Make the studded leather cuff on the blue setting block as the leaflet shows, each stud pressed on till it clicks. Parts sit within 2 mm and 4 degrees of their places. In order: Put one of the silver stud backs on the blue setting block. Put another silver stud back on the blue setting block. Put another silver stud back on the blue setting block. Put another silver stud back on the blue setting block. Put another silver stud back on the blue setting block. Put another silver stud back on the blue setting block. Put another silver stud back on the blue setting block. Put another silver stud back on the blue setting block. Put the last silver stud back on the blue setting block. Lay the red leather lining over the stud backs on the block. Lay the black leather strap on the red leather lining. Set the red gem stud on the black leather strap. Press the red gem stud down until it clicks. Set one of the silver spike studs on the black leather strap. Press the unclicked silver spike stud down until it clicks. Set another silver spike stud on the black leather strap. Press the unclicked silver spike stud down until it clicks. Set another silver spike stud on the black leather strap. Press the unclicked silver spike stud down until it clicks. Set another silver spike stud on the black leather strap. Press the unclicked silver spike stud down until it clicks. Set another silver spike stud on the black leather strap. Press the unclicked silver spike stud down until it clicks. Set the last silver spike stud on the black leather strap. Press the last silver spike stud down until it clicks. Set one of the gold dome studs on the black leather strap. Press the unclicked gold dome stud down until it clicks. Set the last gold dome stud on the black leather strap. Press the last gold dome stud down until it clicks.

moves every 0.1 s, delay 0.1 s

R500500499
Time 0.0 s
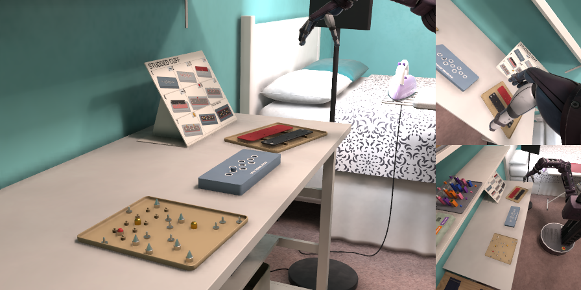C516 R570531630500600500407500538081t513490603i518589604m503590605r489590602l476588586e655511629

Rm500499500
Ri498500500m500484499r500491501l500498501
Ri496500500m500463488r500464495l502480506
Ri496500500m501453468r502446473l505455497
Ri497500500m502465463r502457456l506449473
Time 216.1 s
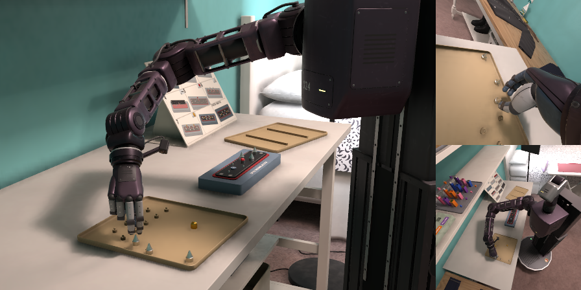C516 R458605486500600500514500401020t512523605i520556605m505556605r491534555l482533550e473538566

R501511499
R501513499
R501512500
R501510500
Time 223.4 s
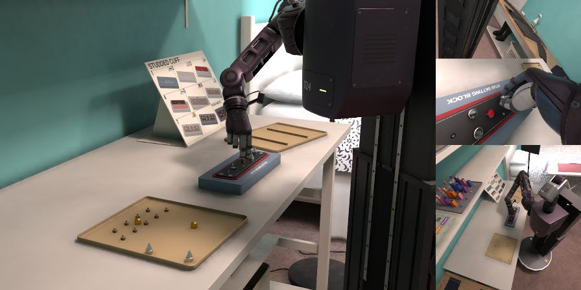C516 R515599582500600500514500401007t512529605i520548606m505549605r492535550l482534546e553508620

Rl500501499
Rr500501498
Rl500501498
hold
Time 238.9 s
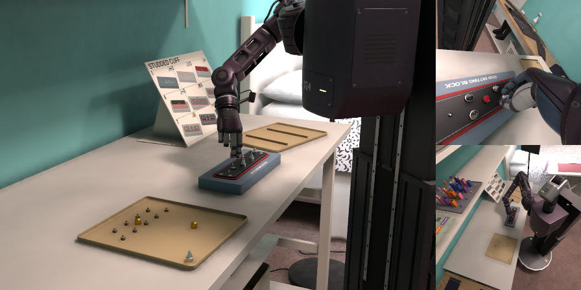C516 R509599586499600500514500401008t512529605i519549606m505550605r492535550l482535545e550510621

hold
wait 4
R499503499
R498508500499500499500
R498509500
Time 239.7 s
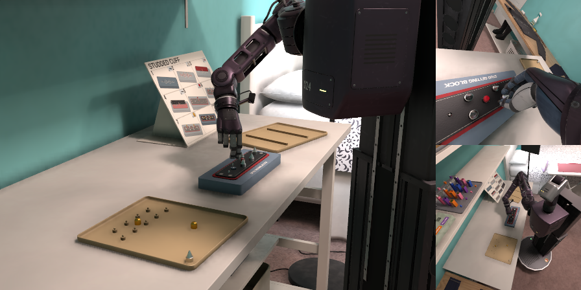C516 R509600586500600500514500401008t512529605i519549606m505550605r492535550l482535545e548511621

R498508499
R499507499
R500505498
R500503498
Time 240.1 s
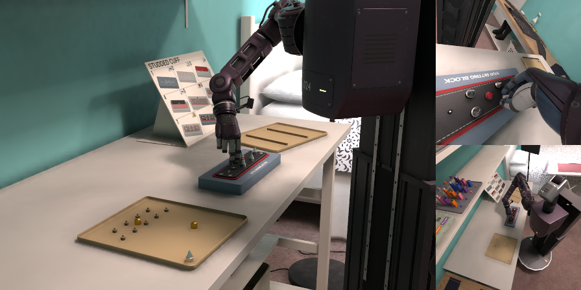C516 R509603586500600499514499401008t512529605i519549606m505550605r492535550l482535545e546512621

R500501499
hold
hold
hold
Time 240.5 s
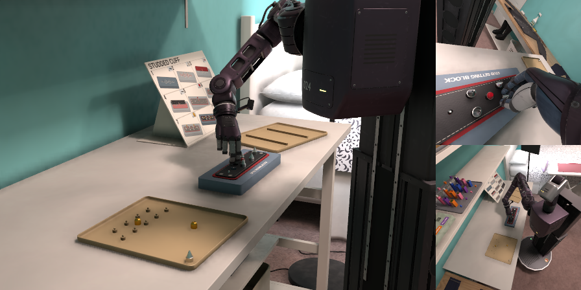C516 R509604586500600499514499401008t512529605i519549606m505550605r492535550l482535545e546513621

Rt500503499i500498499m500498499
Rt500499500i500499500m500499500
Rt500498500i500502500m500502500
Rt500496500i500505500m500505500
Rt500496500i500506500m500506500
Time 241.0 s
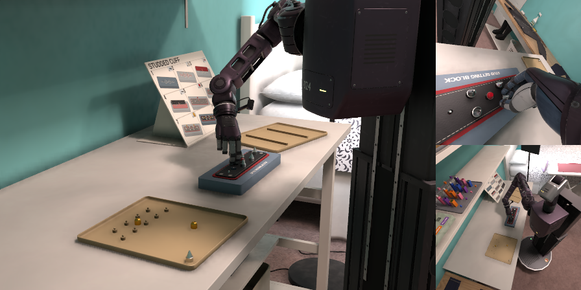C516 R509604586500600499514499401011t512527605i520550606m505551605r492535550l482535545e546513621

Rm500503500r500500501l500500501
Rm500501500l501499502
Rr500500503l500499503
R500498499r500500502
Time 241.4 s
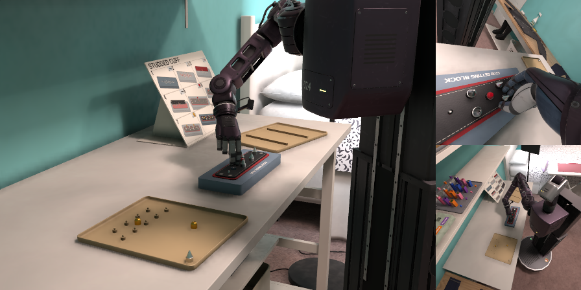C516 R509604586500600499514499401019t512524605i520555606m505555605r492535551l482534547e546513621

R500495499501500500500l500499502
R500494499t501506500i500494500m500495500r500498503l501499502
hold
Rt500506500i500494500m500495500
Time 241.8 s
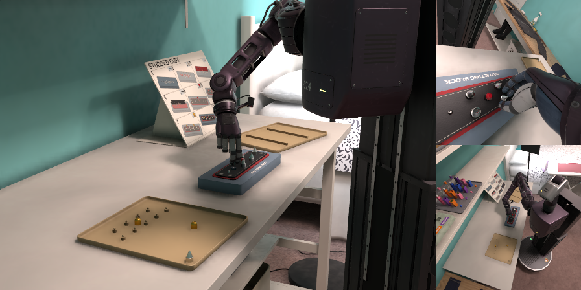C516 R509602586500600500514500401011t513527605i520551606m505552605r492534555l482533550e547512621

R499500499t500502499i500498499m500499499r500500501
Rt500506498i500496499m500497499r500501499l500500499
Rt500502499i500498499m500499499r500501500l500501500
Rt500506498i499497499m500497499r500500499l500500499
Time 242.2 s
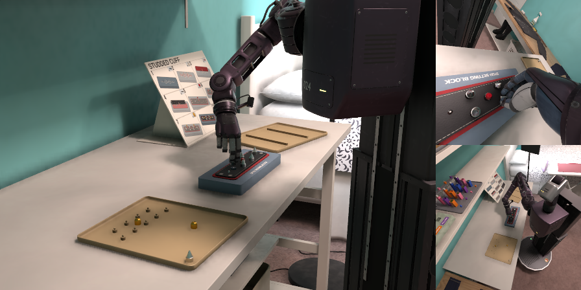C516 R509602586500600500514500401003t513532604i520547605m505549605r492534555l482533549e547512621

Rt501509497i499496498m500496498r500500498l500500498
R500501499t501510497i499495499m500495499
R500504499t501508498r500500498l501500498
R500506499m500495498r500500498l501501498
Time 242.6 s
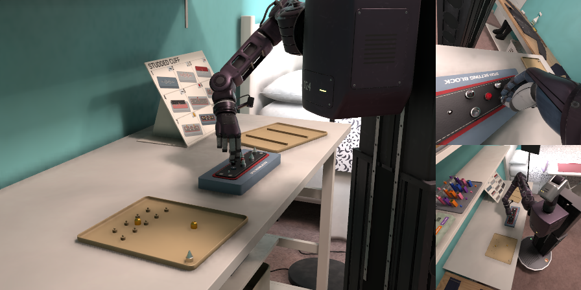C516 R509602586500600500514500401000t513534603i519546605m505548605r492534553l482533548e547512621

R500509499r500500498
R500509500t501508497r500500498l500500498
Rr500500498l500500498
hold
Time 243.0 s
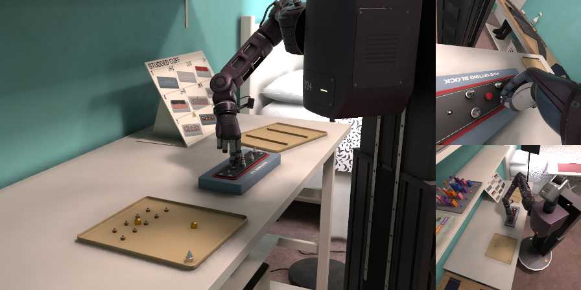C516 R509603586500600500514500401002t513532604i519544605m505547603r492534550l482533545e546512621

Rm500497500r500500498l500501498
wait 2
R499506500r499501499l500501499
R499503500
R500501500
R500500499t501507498i499498499m500497499
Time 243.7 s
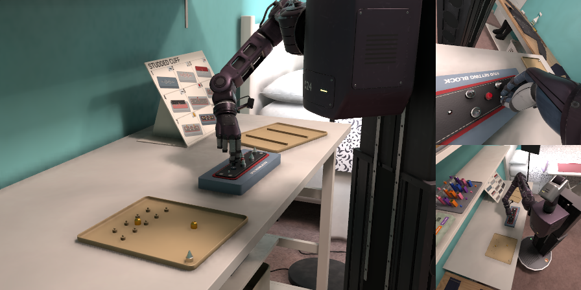C516 R509603586500600500514500401001t513532604i519545605m505548604r491535548l482535543e546512621

R500500499t500502499i500499499m500499499
Rt500498500i500501500m500500499
Rt500496500i500503500m500503499
Rt500496500
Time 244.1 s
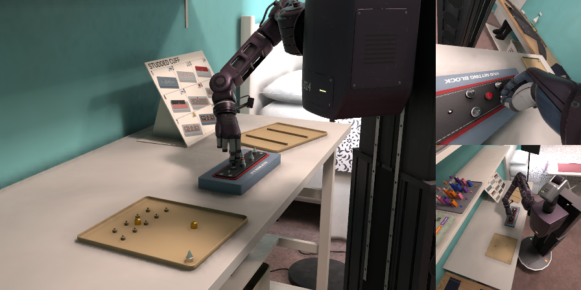C516 R509603586500600500514500401003t513532603i520546605m505549604r491535548l482535543e547512621

hold
R499499498i500504500r500500502l500500501
R500494498t500498500i500504500m500501501r500500503l500500503
R499488497500501500500t500498501r500499503l500499503
